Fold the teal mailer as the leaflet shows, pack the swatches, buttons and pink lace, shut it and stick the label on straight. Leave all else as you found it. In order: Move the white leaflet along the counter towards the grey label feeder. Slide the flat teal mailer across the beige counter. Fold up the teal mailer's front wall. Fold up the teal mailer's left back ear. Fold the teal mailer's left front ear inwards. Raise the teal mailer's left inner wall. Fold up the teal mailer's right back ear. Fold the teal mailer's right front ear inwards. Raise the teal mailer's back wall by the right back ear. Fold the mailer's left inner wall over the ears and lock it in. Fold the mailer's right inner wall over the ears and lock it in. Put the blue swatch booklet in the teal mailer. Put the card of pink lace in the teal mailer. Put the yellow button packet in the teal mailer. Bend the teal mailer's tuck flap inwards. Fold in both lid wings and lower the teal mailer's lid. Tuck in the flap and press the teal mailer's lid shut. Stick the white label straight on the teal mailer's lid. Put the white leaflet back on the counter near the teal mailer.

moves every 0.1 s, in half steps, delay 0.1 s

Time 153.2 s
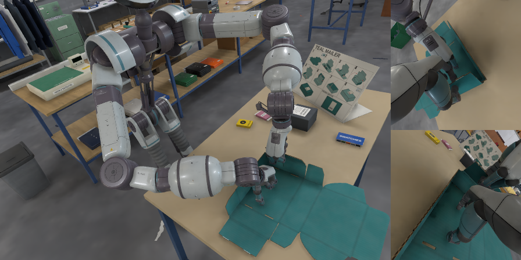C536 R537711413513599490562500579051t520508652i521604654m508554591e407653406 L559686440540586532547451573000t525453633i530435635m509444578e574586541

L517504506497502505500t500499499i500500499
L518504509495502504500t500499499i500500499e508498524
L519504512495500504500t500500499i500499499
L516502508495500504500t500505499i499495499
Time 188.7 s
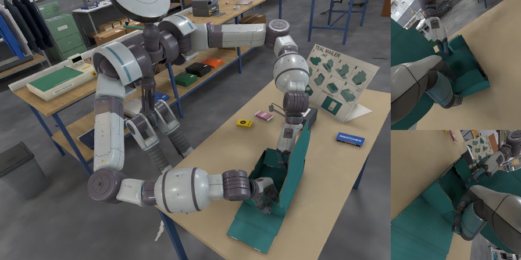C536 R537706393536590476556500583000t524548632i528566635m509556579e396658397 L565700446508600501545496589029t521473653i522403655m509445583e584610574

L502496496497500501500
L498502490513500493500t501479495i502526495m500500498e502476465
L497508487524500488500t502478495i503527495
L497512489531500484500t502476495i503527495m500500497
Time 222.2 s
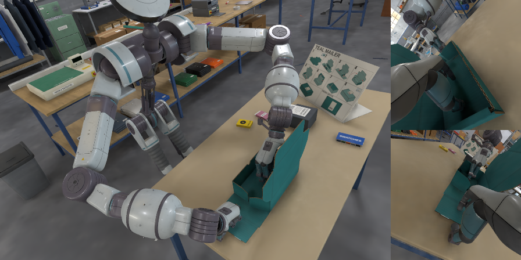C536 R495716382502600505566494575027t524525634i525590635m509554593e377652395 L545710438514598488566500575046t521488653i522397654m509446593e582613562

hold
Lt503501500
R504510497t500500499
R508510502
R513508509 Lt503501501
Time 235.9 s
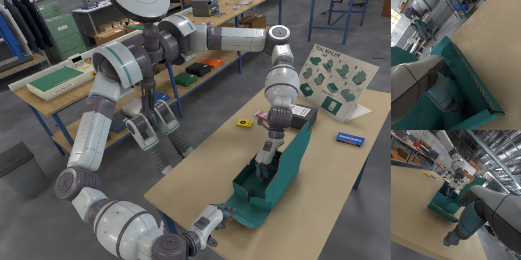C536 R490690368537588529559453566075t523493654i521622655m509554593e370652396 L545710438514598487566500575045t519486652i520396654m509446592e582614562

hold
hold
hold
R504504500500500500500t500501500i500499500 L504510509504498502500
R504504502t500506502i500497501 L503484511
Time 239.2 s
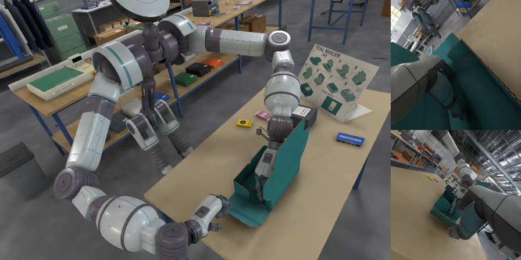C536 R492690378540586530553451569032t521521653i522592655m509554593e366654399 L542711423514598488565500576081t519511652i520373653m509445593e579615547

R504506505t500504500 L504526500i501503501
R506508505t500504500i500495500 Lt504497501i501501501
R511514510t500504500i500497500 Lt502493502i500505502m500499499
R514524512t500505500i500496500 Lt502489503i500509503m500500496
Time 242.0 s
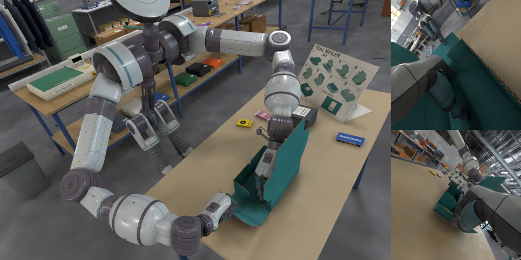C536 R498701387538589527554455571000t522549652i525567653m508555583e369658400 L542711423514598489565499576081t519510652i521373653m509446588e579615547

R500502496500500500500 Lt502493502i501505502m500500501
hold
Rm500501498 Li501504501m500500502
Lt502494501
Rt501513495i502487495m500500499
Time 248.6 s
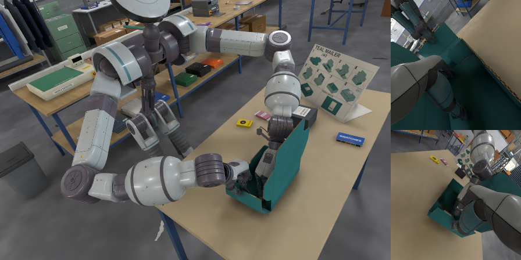C536 R510682399515599498564491577009t521538652i523579655m509556586e380646392 L542711423514598489565499576079t519509652i521374654m509447590e579614547

R481470472515498488500t500498500i500501500m500500504 L502470521500498500500t501497501m500499503
R479486467514500489500t500495500i499504500 L502478521t501501501i499502500m500499503
R480508460514500491500t501498500i500502500 L501490521t500499500i499500500
R480522456513500493500t500495500i499505500 L503498520t500490501i499508502m500499500
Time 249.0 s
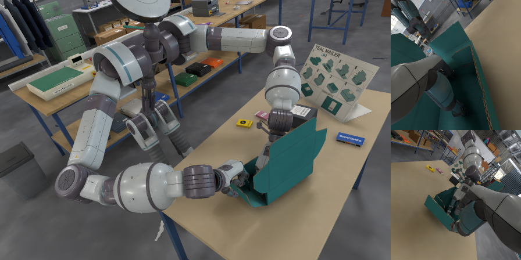C536 R506676392525596511561475575016t521533653i523584655m509555592e374646393 L543706428514598489564500577074t521505654i522377655m509447592e581611554

R479526453513500493500t500498500i500502500e488508505 L503498520t501479501i500518503m500500497
R479526453513502493500t500495500i499504500e491506504 L504498522t501470501i500530504m500500496
R478524455513502493500t500498500i500501500 L508498529t502472499i501531502m500500496
R478524455513502493500t500495500i499505500 L512500542t501478497i501527499m500500496e507492539
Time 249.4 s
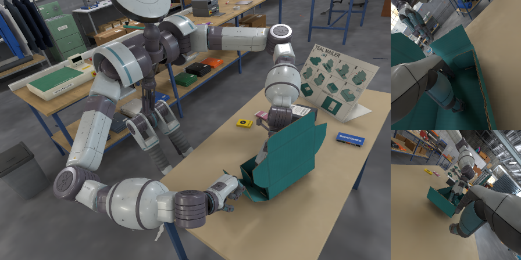C536 R502680383530593519560466572021t521530653i522587655m509555592e372648394 L544705432514598489564500577049t522486655i523388657m509447588e582610557

R478524455513500493500t500499500i500502500 L514508552t501482495i501530495m500500496e508496547
R479522458512500495500t500496500i499505500 L513526540t500485495i501530493e503508533
R483520464509502496500t500493500i499506500 L507546522t499492497i501526494m499498499e498520508
R491514478t500490500i499509500 L501554507t498502500i500518496m499497500e496522494
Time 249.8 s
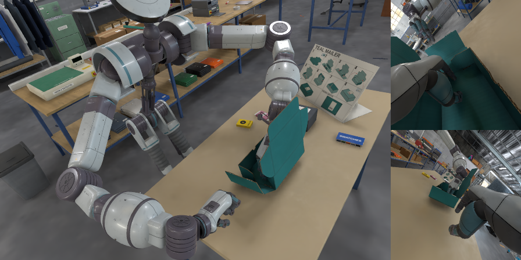C536 R498684374536589528558455568026t521526653i522591655m509555592e372651395 L546706440512599488563501577018t525462650i523399656m510449580e583610566

Rt501490500i500509500 L498552504t497511502i499512498e497518485
L498536504t497516503i499508499m499497501e498508486
Rt500496500 Lt498517504i498504500m499496502e498502486
Lt499519504i499502500
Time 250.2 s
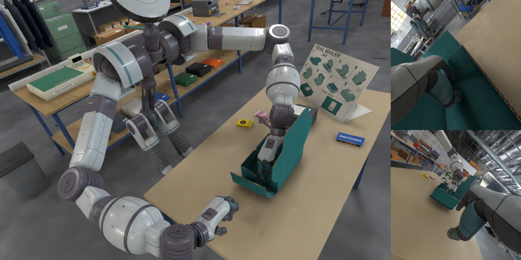C536 R496686372537588529558453567043t522515653i521601655m509555592e372651396 L547711441510599487563504577018t523461649i523398655m510448577e583614567

Lt499520504i499502500m499498504
Lt500520503i499501500m499499506
Lt500520503i499501500m499499507
Lt500520503m499499507
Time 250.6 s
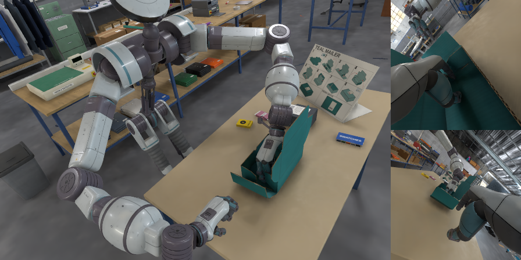C536 R496686372537588529558454567045t521513653i521602655m509555592e372651396 L546710441511599487564503577025t521465650i523393655m509446579e583613566

Li499503500m499499507
Lm500499506
Lm500499506
Lt501515502
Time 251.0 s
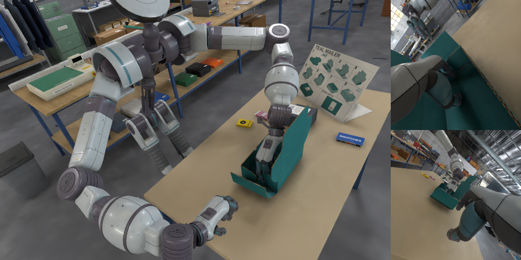C536 R496686372537588529558454567045t521513653i521602655m509555592e372651396 L546710441513598488564501577033t520470651i523388654m509447584e583613566

Lm499499505
hold
L506526496i499508501
L504518493m500498503
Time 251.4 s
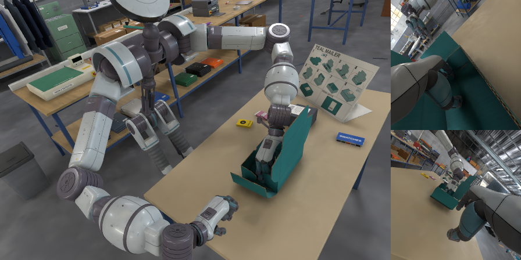C536 R496686372537588529558454567045t521513653i521602655m509555592e372651396 L546710441513598489564500577039t520477652i523386654m509448588e583612565

L497516480500502500500
L489516465t502504501i499510501
R502502496 L482516457t502496501i499514501m500498501e492506453
L480516456500502500500t502486500i500520500m500498499e492504451
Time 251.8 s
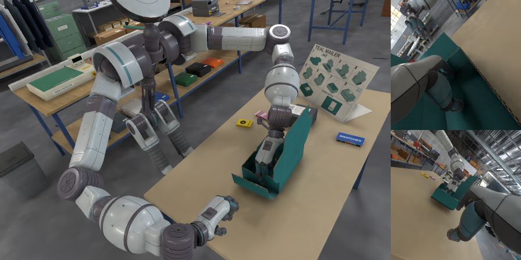C536 R496686372537588529558454567045t521513653i521602655m509555592e372651396 L544710438513599489565500576052t520488653i522385654m509448588e582613562

L477516457t503477498i501528499m500499498
L475516456500502500500t504467495i502538497m500499497
L475516456500504500500t505473497i502534498m500499497
L477516457t503490499i501526499m499498499
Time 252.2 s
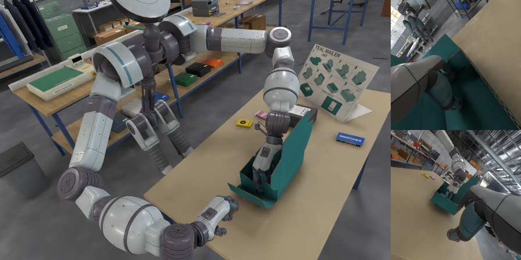C536 R496686372537588529558454567045t521513653i521602655m509555592e372651395 L539710428512599488566501575028t519469651i522392655m510449582e580614550

L478516460501502498500t503506502i501516499m499497500
L479516462501504498500t502512503i499510500m499497501e486506457
L485518477497510501500t502514503i499507500m500497501
L495518493492516507500t502514502i499505500m500497501
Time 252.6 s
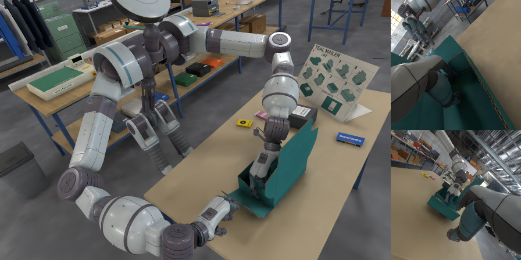C536 R496686372537588529558454567045t521513653i521602655m509555592e372651396 L535710420510599487568503573025t519466651i523395655m509448578e578616545

L501520503491524509500t501511501i499504499m500497503
L504522506493532510500t501510501i500503500m499499504
L504522506494536508500i500502500m499500506
L503524504494538508500t500513501i500502500m500500506e484552496
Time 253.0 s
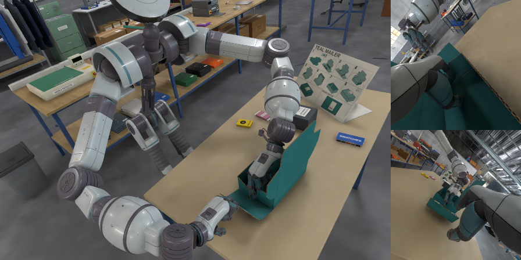C536 R496686372537588529558454567045t521513653i521602655m509555592e372651396 L534710420501598480581511558032t522473652i522397655m509445581e576627547

L501524503495532509500t499514502m500500508
L502524501496522507500t499518502i500499500m500499508
L503524499497512505500t499520502m500500507
L503526499t498521501
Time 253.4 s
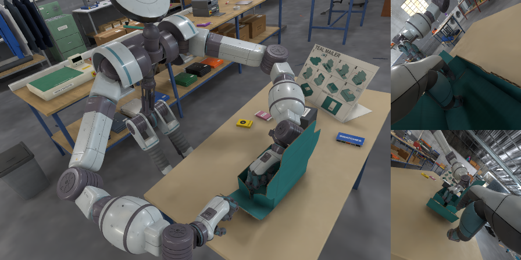C536 R496686372537588529558454567045t521513653i521602655m509555592e372651396 L533709421495598478590514542035t523477652i522398655m509445589e575630546

Lt499521500
L504504497500500500500t499520500
Lt500519500
Lt501507500
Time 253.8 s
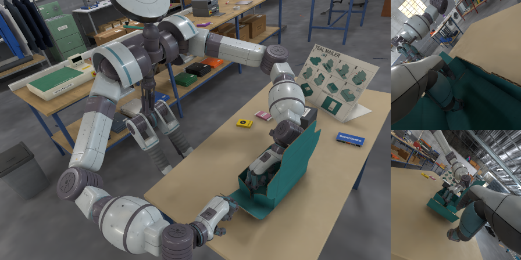C536 R496686372537588529558454567045t521513653i521602655m509555592e372651396 L533709421496598479591512540051t520492653i522396655m509445593e575630545

Lt501493500
Lt501491500
Lt501489500
Lt502490500
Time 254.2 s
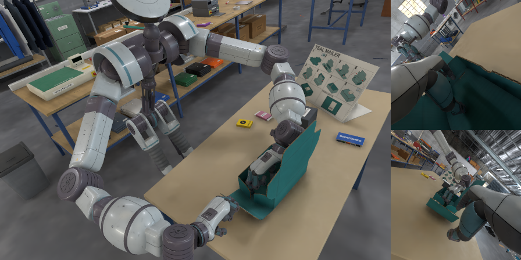C536 R496686372537588529558454567045t521513653i521602655m509555592e372651395 L534709420496598479591513540055t520496653i522396655m509445593e575630545

L498508499t502491500
R498502504 L498518499500494504500t502493500
R495500504499500497500 L496530500499490506500t502494500
R496502503 L495532502498500508500t502494500
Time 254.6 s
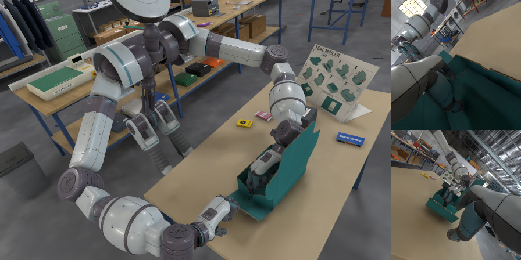C536 R496686372537588529558454567045t521513653i521602655m509555592e372651396 L534709420496598478590513542049t520490653i522396655m509445593e575630546

R501504498 L495530502497510510500t504494501
L496530498497510510500t506494501
Lt507493501
Lt507493501
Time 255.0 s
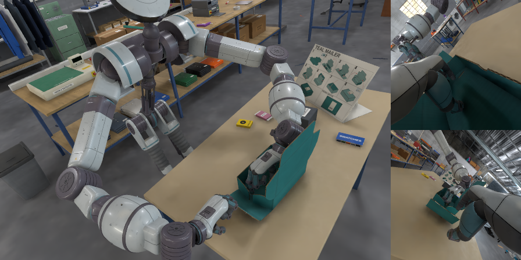C536 R496686373538588529558453567045t521513653i521602655m509555592e371652396 L534709421495597478591513540048t519489652i522396655m509445593e575631546

L495530497
L496526498
L499510502t507493501e498514508
L504490509498500508500
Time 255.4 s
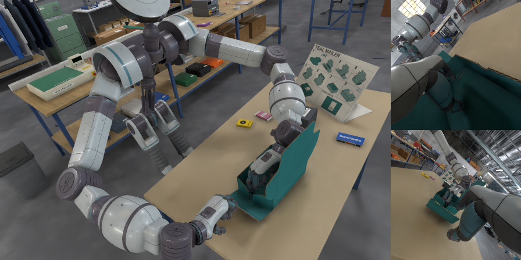C536 R496686373538588529558453567045t521513653i521602655m509555592e371652396 L534709421495598478591513540047t519488653i522396655m509445593e575631546

L518480523500490504500t508495501
L534476540503482499500t501501500
L543486551505476496500t497505500e523464561
L548496556506470492500t495505500e522456563
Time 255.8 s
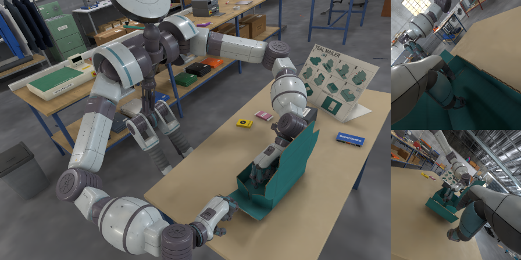C536 R496686372538588529558453567045t521513653i521602655m509555592e371652396 L540705427498598480587512548042t526483654i522396655m509445593e578627552

L550500555507468490500t496504500e519454559
L547502549507472490500e516456553
L533516537506480492500
L519528523505488496500
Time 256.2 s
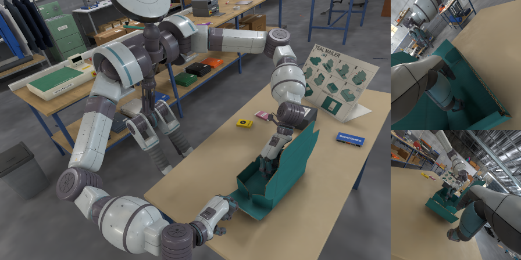C536 R496686372538588529558453567045t521513653i521602655m509555592e371651396 L551706439510599486574503568047t521488654i522396655m509445593e582616567

L511538510503494499500
L504538502
L500524500
hold
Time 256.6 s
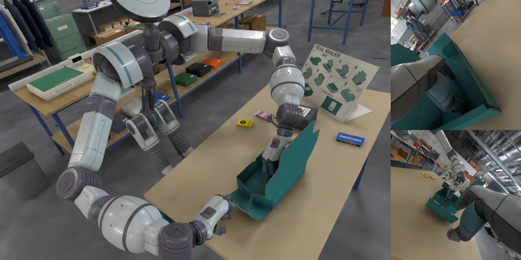C536 R496685372538588529558453567045t521513653i521602655m509555592e371651396 L552710441511599488572501570048t521489653i522396655m509445593e582618567

L502522501
Lt501499500
L500522500
L492522498499498502500
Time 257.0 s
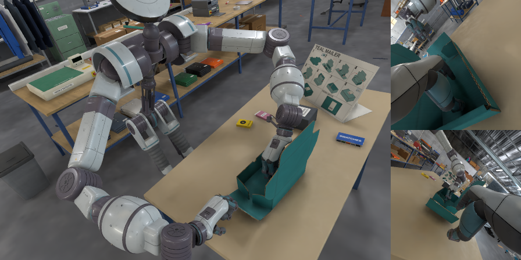C536 R496686373538588529558453567045t521513653i521602655m509555592e371651396 L552710441511599488572500570048t521489653i521396655m509445593e582618567

L482522495499496502500e499504493
L476522494499496502500t502497500i500498500e498500490
L472520493499496502500t504495500i500495500
L471520492501496503500t505494500
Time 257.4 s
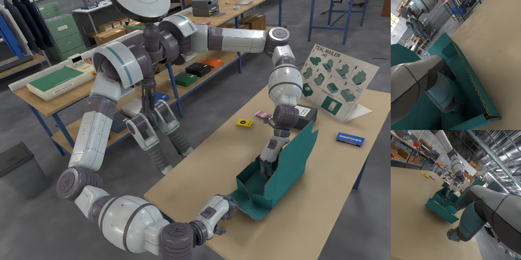C536 R496686373538588529558453567045t521513653i521602655m509555592e371651396 L549710440512598487569501572050t518492653i521399654m509445593e582617566

L471522494501494503500t506493501i501496501
L481528497t507492501i501496501
L491536500t507491501
L495538502t508491501i502497500
